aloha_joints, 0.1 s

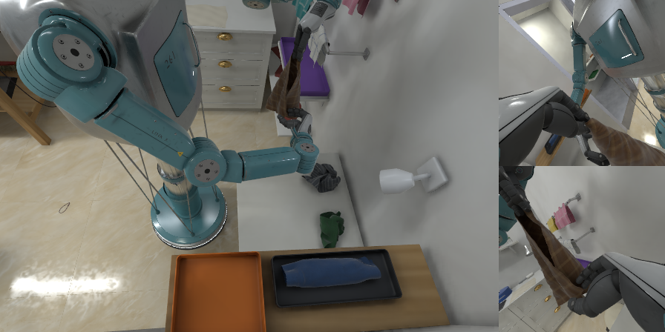R joints 41 4 -41 49 101 -67 -14, 426 72 430, -66 64 -39, 71 70 -4, 30, tips 15 24 124, 21 69 126, 4 70 125. L joints 56 30 -33 85 105 -102 -62, 419 141 610, -9 -24 -97, 35 90 -26, 0, tips 12 -42 125, 23 -48 125, 5 -52 126. Torso joints 580. Base. Camera 357 -536 1079, -2 51 -86, 98 17 8
[0.976, 0.529, -0.572, 1.485, 1.835, -1.781, -1.084, 0.00, 0.012, -0.042, 0.125, 0.023, -0.048, 0.125, 0.005, -0.052, 0.126, 0.718, 0.068, -0.721, 0.849, 1.761, -1.171, -0.252, 0.32, 0.015, 0.024, 0.124, 0.021, 0.069, 0.126, 0.004, 0.070, 0.125, 0.580, 0.000, 0.000, 0.000]

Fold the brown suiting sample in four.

[0.976, 0.529, -0.572, 1.485, 1.835, -1.781, -1.084, 0.00, 0.017, -0.061, 0.118, 0.019, -0.036, 0.120, 0.005, -0.044, 0.122, 0.692, 0.067, -0.729, 0.882, 1.749, -1.149, -0.240, 0.32, 0.015, 0.024, 0.124, 0.021, 0.070, 0.126, 0.004, 0.070, 0.125, 0.580, 0.000, 0.000, 0.000]
